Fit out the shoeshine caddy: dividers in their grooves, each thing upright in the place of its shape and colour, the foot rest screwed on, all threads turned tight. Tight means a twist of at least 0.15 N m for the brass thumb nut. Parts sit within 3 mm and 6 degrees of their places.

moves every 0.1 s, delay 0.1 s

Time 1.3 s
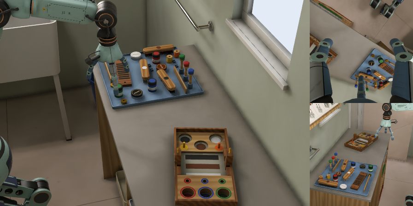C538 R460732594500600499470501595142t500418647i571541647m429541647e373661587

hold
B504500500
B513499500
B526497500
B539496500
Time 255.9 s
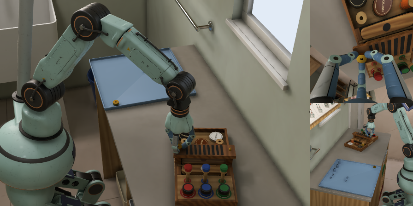C538 R520767543500600500560500420020t500483647i516509646m485510646e449669580

R500500499500552500500
R499500499500552500500
R499500500500552500500
R499500500500551501500
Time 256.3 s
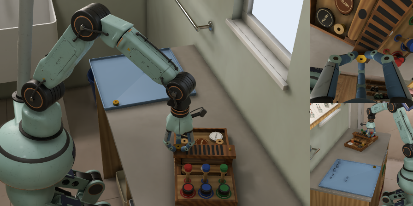C538 R520767543500600500486500401020t500482647i515509646m485509646e449669580

R499500500500552501500
R499500500499551500500
R499500500499551500500
R499500500500552500500
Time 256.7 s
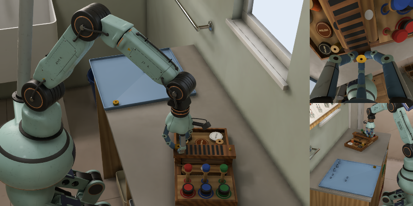C538 R520767543500600500421500439020t500482647i515509646m485509646e449669580

R499500500500552500500
R499500500500551500500
R499500500500548501500
R499500500500530501500
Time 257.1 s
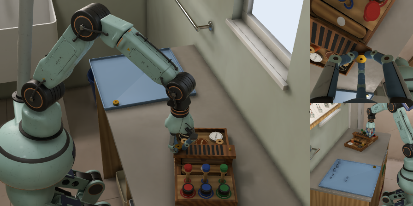C538 R520767543500600500401500512020t500482647i515508646m484509646e449669580

R499500501500510500500
hold
hold
R500500500500500500500
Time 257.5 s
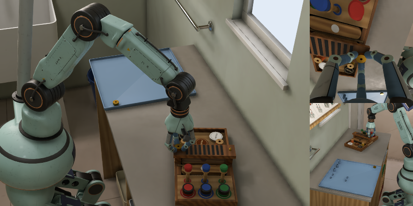C538 R520767543500600500404500530020t500482647i515509646m484509647e449669580

hold
hold
hold
R500500501500498500500t500507497i494498497m506494497
R499500501500494501500t500501500i499500500m501499500
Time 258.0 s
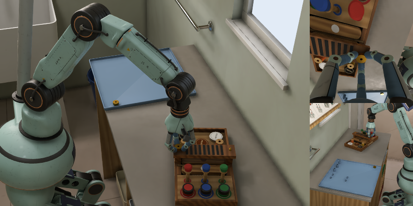C538 R520767543500600500405500530020t500482647i515509646m484509647e449669580

R499500501500484501500t500498500i501501500m498501500
R500500501500472500500t500497500i503502500m497502500
R500500500500459500500t500497500i504502500m497502500
R500500500500451500500t500497500i503501500
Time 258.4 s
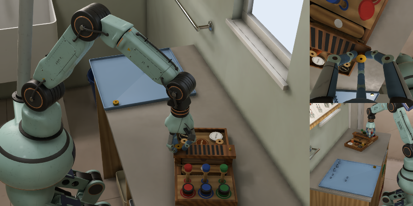C538 R520767543500600500400500506024t500480648i517510646m482510647e449669580

R500500500500448500500i501500500m499501500
R500500500500447499500t500499499
R500500500500447499500
R500499499500448500500i500500501
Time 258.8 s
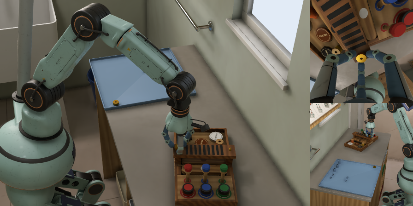C538 R520767543500600500425500434029t500477647i519511646m480511647e449669580

R500499500500448500500
R500500500500447500500i501501501
R500500500500447500500
R500500500500447500500
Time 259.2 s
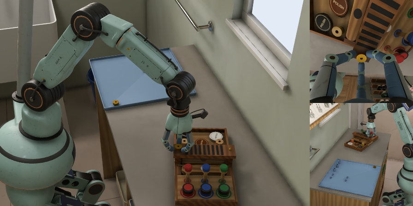C538 R520767543500600500494500400030t500477647i519511647m480511647e449669580

R500500500501448500500
R500500500501448500500
R500500500500447500500
R500500500500447500500
